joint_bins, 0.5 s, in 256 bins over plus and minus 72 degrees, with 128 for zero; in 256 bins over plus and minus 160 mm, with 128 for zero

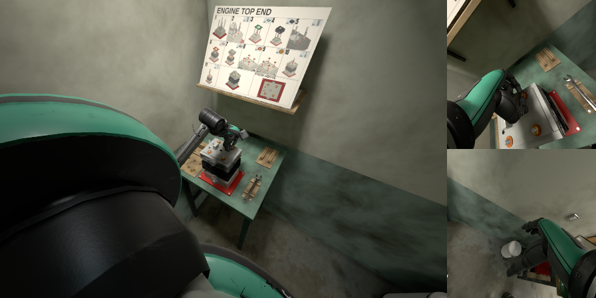R joints 18 73 28 112 78 -103 14, 378 -440 493, 0 0 -100, 100 0 0, 96, tips 15 -12 123, 21 106 124, 4 106 125, -13 107 122, -28 104 102. L joints -5 24 13 124 20 -85 12, 419 343 188, 0 0 -100, -98 -17 0, 2, tips 18 -34 106, 18 -58 107, 6 -45 63, -10 -43 56, -22 -42 51. Torso joints 405. Base. Head 43 45. Camera 64 55 640, 51 48 -71, 68 -73 -1

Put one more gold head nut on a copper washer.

128 128 128 128 128 128 128 255 128 128 128 128 128 128 128 128 128 128 128 128 128 128 128 138 150 129 101 197 127 46 1 128 128 128 128 128 128 128 128 128 128 128 128 128 128 128 128 128 128 128 128 128
